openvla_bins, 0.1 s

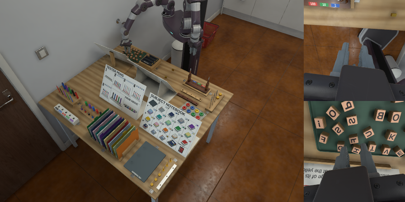R -243 -498 2176, 3 64 77, 97 17 -18, 25. L 341 -403 1813, 4 63 77, -70 -54 48, 23. Base. Camera 1420, -3 -64 -77

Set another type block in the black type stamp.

128 133 132 128 128 128 68 128 128 128 128 128 128 63 128 128 128
